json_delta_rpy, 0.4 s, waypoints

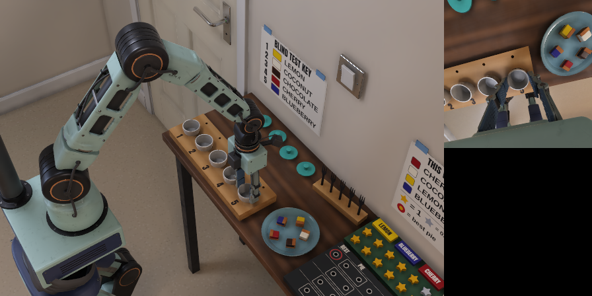R 462 -111 882, 1 0 -100, -1 -100 0, 52. Base. Camera -136 -929 2164, 36 57 -74, 83 -56 -2

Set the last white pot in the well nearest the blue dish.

{"arm": {"position": {"x": 0.2, "y": 0.1, "z": 0.2}, "grip": 0.49}}
